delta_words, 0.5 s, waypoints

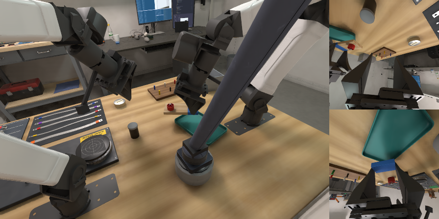R 85 309 433, -38 92 13, -17 7 -98, 54. L -157 246 432, 33 79 52, -81 -4 58, 59. Camera 385, -4 59 81, 100 6 0

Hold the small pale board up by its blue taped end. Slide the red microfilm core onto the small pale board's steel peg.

R right 36 down 13 near 41 tipnear 1 cw 30 tipleft 1 close 5
